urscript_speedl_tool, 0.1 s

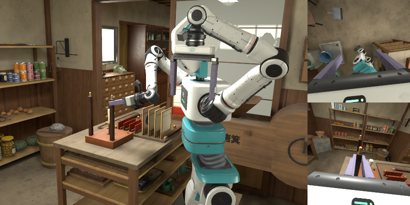R -219 339 1462, -84 26 47, 49 0 87, 19. L 137 173 915, 0 100 0, -88 0 47, 128. Base. Camera 604, 1 22 98, 100 -3 0

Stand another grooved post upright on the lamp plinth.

speedl(in_tool([0.000, -0.003, 0.003, 0.00, 0.00, 0.00]), a=5) # right
rq_move(255) # right
speedl(in_tool([0.000, 0.000, 0.000, 0.00, 0.00, 0.00]), a=5) # left
rq_move(0) # left
set_base([0.000, 0.000, 0.00])
